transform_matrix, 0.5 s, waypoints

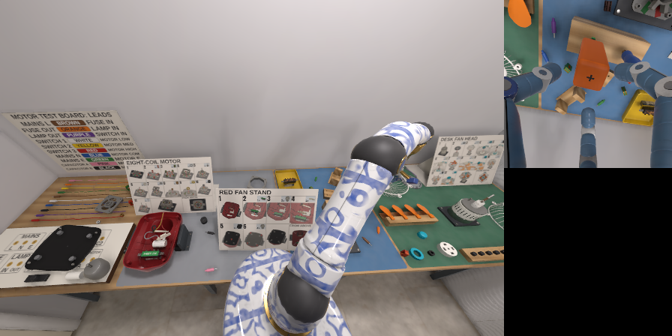R 333 -504 1056, 3 0 -100, 48 88 1, 64, tips 0 -40 146, 34 20 146, -35 20 147. Base. Head -15 45. Camera 19 130 1612, 68 -18 -71, -26 -97 0
matrix: -0.877 0.479 0.033 0.333 0.480 0.877 -0.001 -0.504 -0.029 0.015 -0.999 1.056; gripper: 0.064; thumb: 0.000 -0.040 0.146; index: 0.034 0.020 0.146; middle: -0.035 0.020 0.147
base: 0.000 0.000 0.000
head: -0.263 0.787

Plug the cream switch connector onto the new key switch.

matrix: -0.877 0.480 0.030 0.332 0.480 0.877 0.005 -0.504 -0.024 0.019 -1.000 1.100; middle: -0.034 0.020 0.147
head: -0.260 0.786
